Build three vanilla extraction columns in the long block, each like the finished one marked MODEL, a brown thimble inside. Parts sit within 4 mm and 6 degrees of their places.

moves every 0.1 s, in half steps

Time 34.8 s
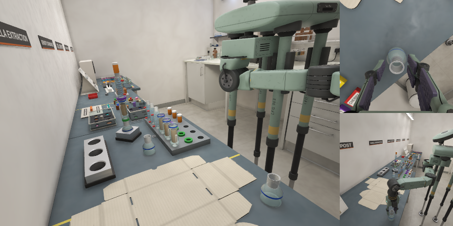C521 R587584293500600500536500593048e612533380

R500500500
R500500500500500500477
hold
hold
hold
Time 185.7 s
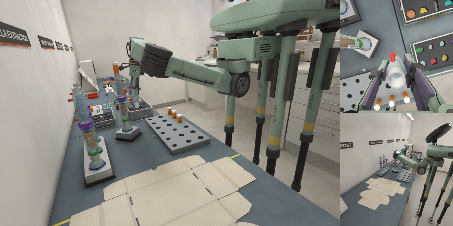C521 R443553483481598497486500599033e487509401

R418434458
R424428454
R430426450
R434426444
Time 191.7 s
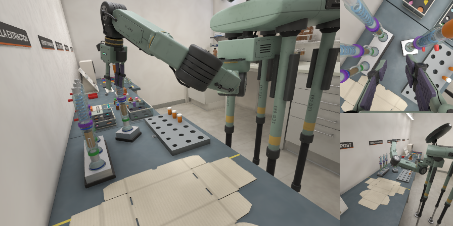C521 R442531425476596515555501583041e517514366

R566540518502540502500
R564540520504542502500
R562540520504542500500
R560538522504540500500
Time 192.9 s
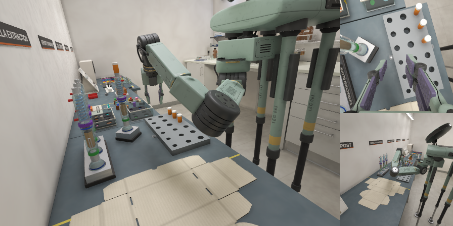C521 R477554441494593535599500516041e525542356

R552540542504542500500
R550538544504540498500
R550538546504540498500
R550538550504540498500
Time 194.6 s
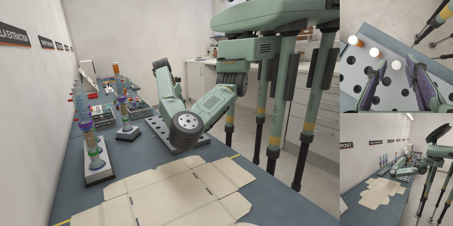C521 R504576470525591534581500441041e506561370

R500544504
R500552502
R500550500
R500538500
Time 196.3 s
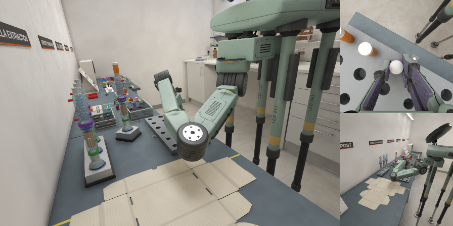C521 R504589470525591534581500441023e511570369

R500452498
R498422498
R494406494500498500500
R482400480500490500500
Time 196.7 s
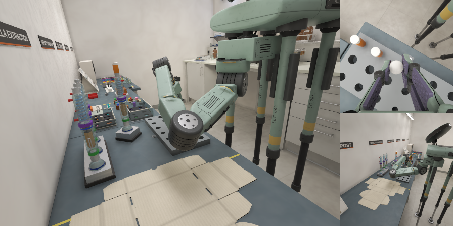C521 R503572469524591534582501442023e506560370

R468408462500480498500
R450420440500470498500e540442462
R438432426500464498500e562438450
R434442422500462500500
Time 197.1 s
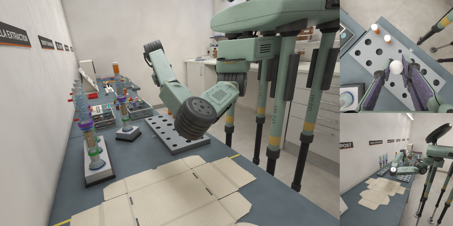C521 R494558459518591538591500458023e513548363

R432442420500460500500e558458462
R432444420500460500500e566436466
R432444418500460500500e562434472
R434444422500460502500
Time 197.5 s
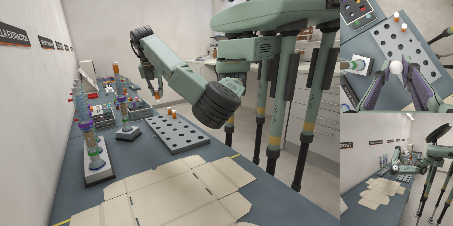C521 R479545440506590543599499488023e525536356

R430442420498460502500
R432444420498460500500e526454496
R432444420498460500500e536432498
R432444420500460502500e532432502
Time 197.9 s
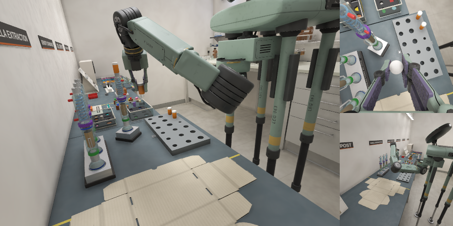C521 R465533424494591542599499516023e532526355

R430442418500458502500e522440506
R430444420500458502500e506456510
R430444420498460500500e496454516
R432444420498460500500
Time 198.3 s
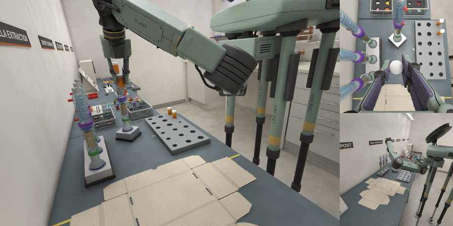C521 R451521407482591539590499543023e533515357

R432444420498460500500
R432444420498460502500
R430444420498458502500
R432446422498460502500e460464536
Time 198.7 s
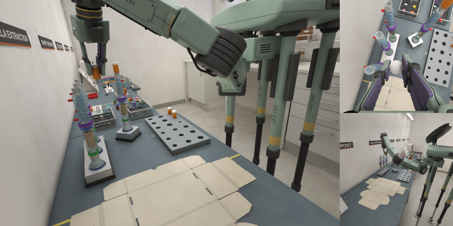C521 R437509390472591532574499567023e529506362

R434450424498462502500
R446468440500470500500
R462488458498476500500
R480518478
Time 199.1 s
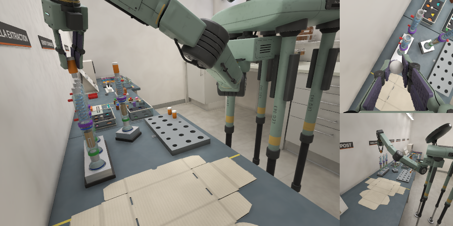C521 R428503379467591525560499580023e521500370

R490536492498494502500
R496532498
hold
R500502502
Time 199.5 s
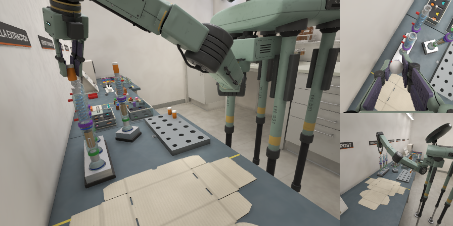C521 R427508379465591525559500581023e523503367

hold
hold
hold
R500502500
R500506500
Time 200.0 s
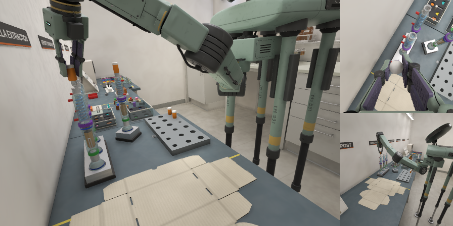C521 R427509379466591525559500581023e523503367

R500510500
R500510498
R500510498
R500510500
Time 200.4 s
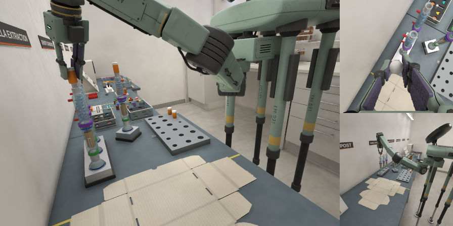C521 R427511378466591525559500581023e523505366

R500510502
R500510500
R500510500
R500510500
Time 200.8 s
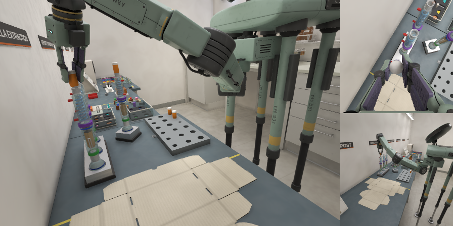C521 R427513378466591525559500581023e524506365

R500508500
hold
hold
hold
R500500500500500500512
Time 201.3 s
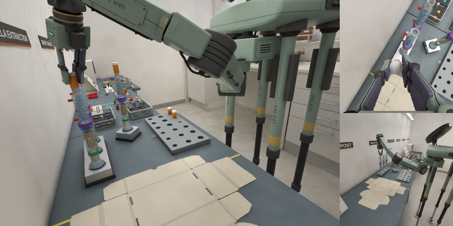C521 R427514378466591525559500581023e524506365

hold
hold
hold
hold
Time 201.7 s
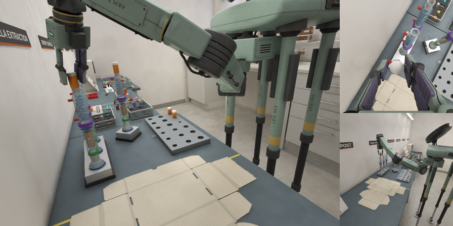C521 R427514378466591525559500581035e524506365

hold
R510498494
R528494480
R548488464
R566486454
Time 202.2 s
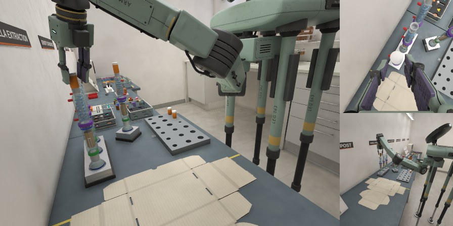C521 R432513375465591524559500581035e529506362

R568492466500504500505
R558504494500510498500
R544520532500516498500
R540538566500524498500
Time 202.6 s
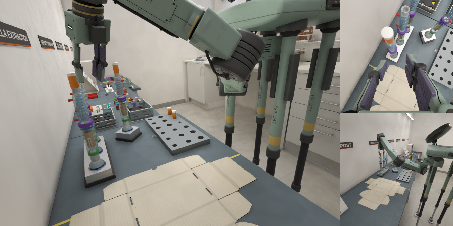C521 R444513373467591526563500577040e539509358

R542550588500528500500
R544552596502530500500
R544552596502532498500
R546554598502532498500
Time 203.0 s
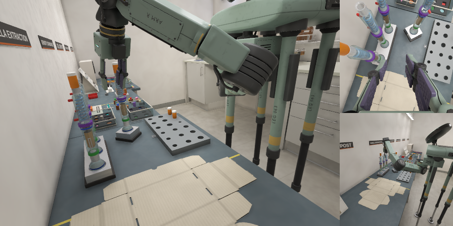C521 R453524392473591533578501563040e543517354

R544554598500532498500
R544552596502532500500
R544552598502532500500
R546554596502532498500
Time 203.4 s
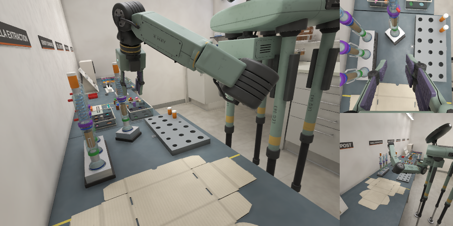C521 R462535412481591538590501544040e543524352

R544554598500532498500
R544554598500532498500
R546554598502532500500
R546552596502530500500
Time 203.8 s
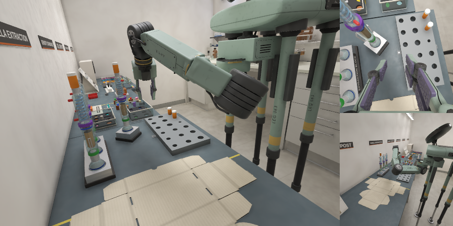C521 R472546432490591541597500523040e538530352

R544552596502530500500
R544552594500530498500
R544552596500532498500
R544554598502532500500
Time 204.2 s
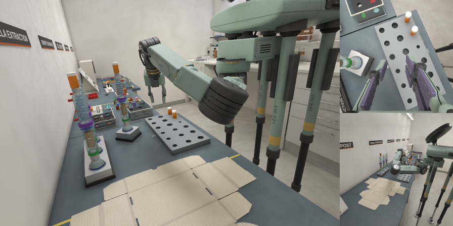C521 R481557452500591542600500501040e527534355

R542552594502530500500
R546552596502530500500
R546552596500530500500
R544552594500530500500
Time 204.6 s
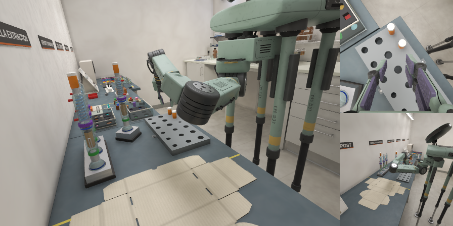C521 R490568471509591541598500480040e513536363

R538546584500528500500
R530536566502522500500
R518522540502512500500
R508510518
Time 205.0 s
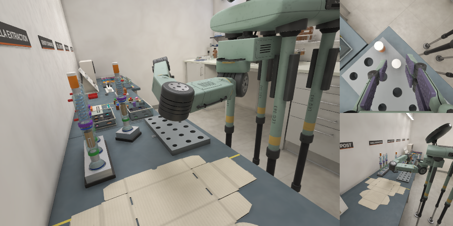C521 R497576485515591539593500464040e500537373

hold
hold
hold
hold
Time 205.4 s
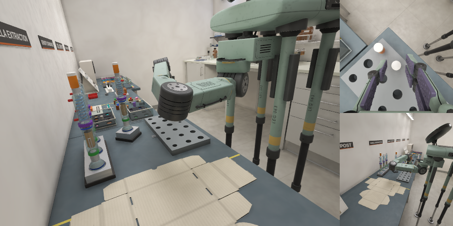C521 R497576485515591540593500464040e500537373

R498518500
R498538502
R500552502
R500554500
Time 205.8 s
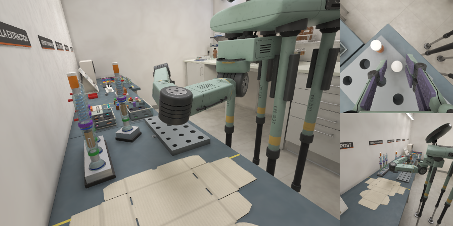C521 R497584486515591540593500464040e500540373

R500544498
R500532500
R500514500
hold
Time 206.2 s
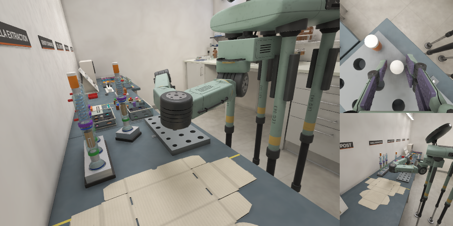C521 R497589486515591540593500464040e500543372

hold
R500500500500500500480
hold
hold
hold
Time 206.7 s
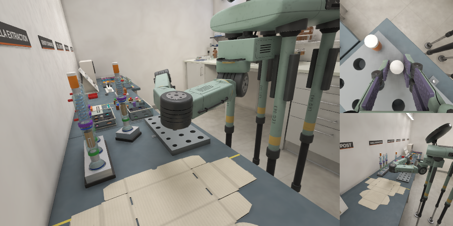C521 R497589486515591540593500464026e500543372

hold
hold
hold
hold
R500476500
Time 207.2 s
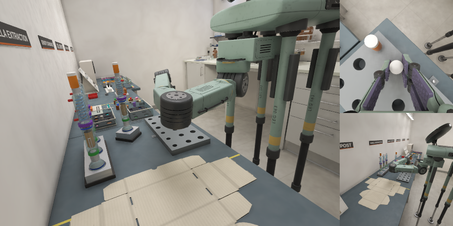C521 R497589486515591540593500464023e500543372

R500450500
R498424498
R494408494500498500500
R482400482500492500500
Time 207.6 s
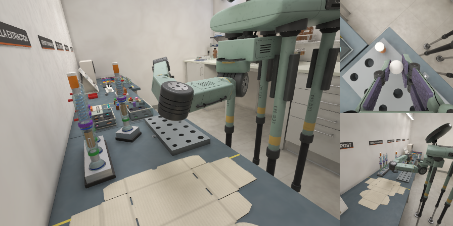C521 R496573485514591540594500465023e500537373

R468404466500486500500
R452416448500478500500
R438424436500472500500
R434432432500470498500
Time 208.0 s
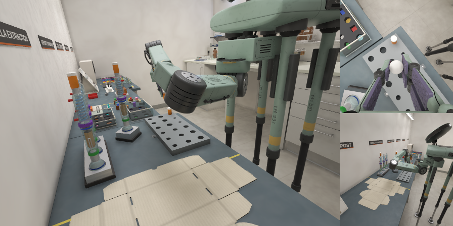C521 R486555474508591542598500481023e507529368

R432434430500468498500
R432434430500468500500
R430432428498468500500
R432434430498468500500
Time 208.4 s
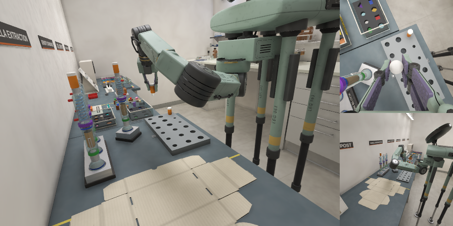C521 R472541459499591542600499504023e515524363

R432436430500468500500
R432438430500468502500
R428438426500468502500
R428440426498466500500
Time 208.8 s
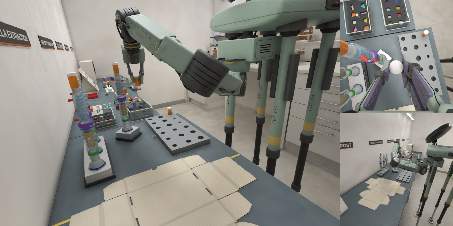C521 R457528444489590542597500526023e520517363

R426442426498466500500
R428446426498466500500
R426446424500466502500
R426450422500466502500
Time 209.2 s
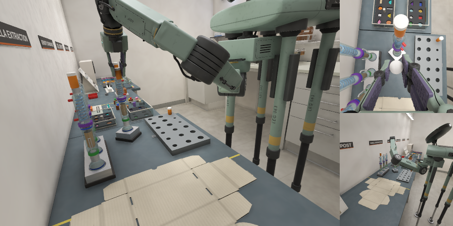C521 R443517429480590538588499548023e520510365

R424452422498464502500
R424454422498464500500
R426454424498464500500
R426456424498464502500
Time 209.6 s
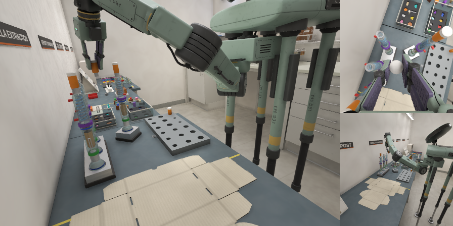C521 R427507413472591531573499568023e517502371

R428460428498466502500
R440478440498472502500
R456500456498480502500
R476524478498490502500
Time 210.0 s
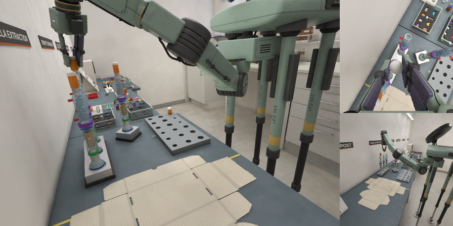C521 R417503402467591526561499579023e512498378

R488536492
R496530498500498500500
hold
hold
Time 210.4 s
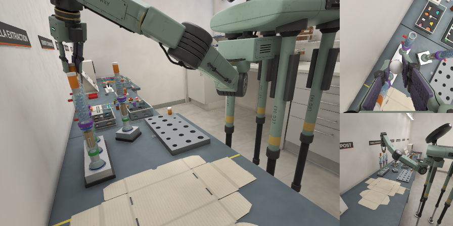C521 R416508401466591525559500581023e513501375

hold
R500502500
R500506500
R500510500
R500512500
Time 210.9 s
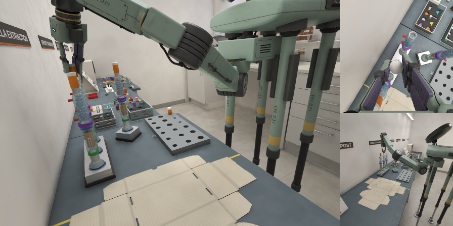C521 R416509401466591525559500581023e513501375

R500512500
R500510500
R500510500
R500510500
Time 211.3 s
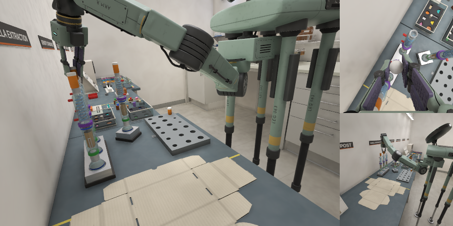C521 R416512401466591525559500581023e513502374

R500510500
R500510500
R500508500
hold
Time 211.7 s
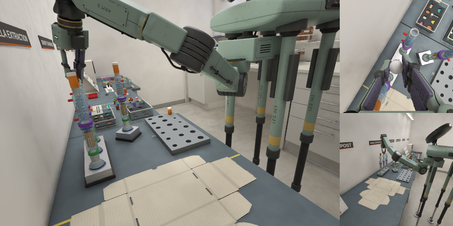C521 R416514401466591525559500581023e514503373

hold
hold
R500500500500500500512
hold
hold
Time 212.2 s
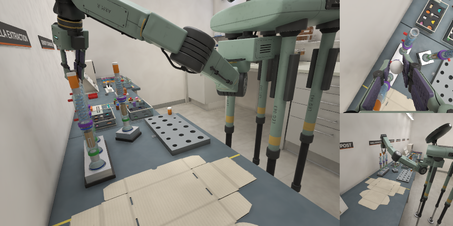C521 R416514401466591525559500581029e514503373

hold
hold
hold
R502488500
R502468500
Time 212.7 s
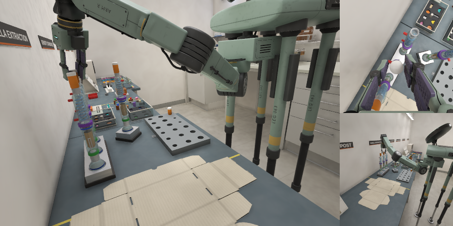C521 R416514401466591525559500581035e514503373

R502444502
R502426508
R512430518500496500505
R528452538500490500500
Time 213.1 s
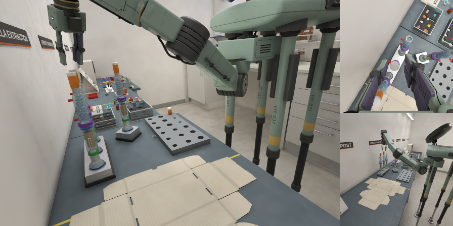C521 R417500403466591525558499581036e512496380

R544480558498486500500e524494484
R556496576500484500500e530506472
R564506588500480500500e522514472
R568508592500480500500e516512480
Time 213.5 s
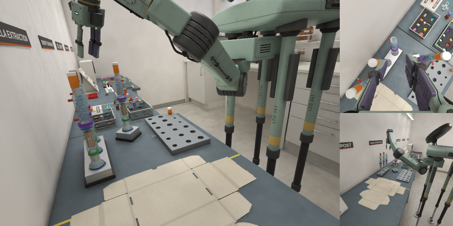C521 R428498417463591520548500588040e517496375

R568512590500480500500e516502488
R568518592502480500500e516492494
R566528588502480498500e500504496
R564538586502482498500e492508500
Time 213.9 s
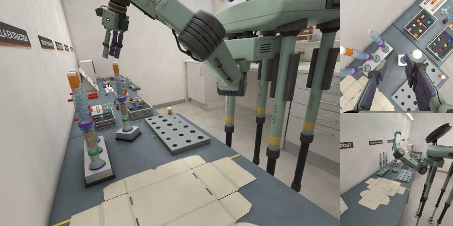C521 R442501435460590514535501594040e520496373

R562552582502482498500e490508502
R556560576500484498500e478516504
R554568574500484498500e474518506
R550576570502486498500e480508508
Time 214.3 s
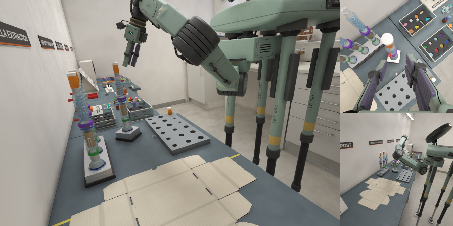C521 R452511450459590510525501597040e516499374

R548580564502486498500e474512512
R548580564500486500500e460520518
R546582564500486500500e456516526
R548582564500486498500e446520536
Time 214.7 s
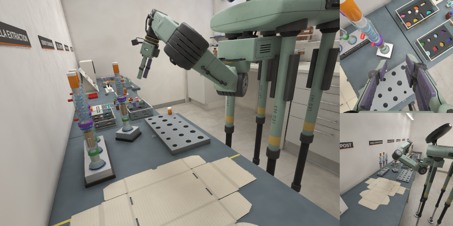C521 R463530465457590505513501599040e509501378

R550580564502486498500e448512542
R550582566502486498500e450504550
R548582566500484500500e440510562
R548580564500486500500e440512570
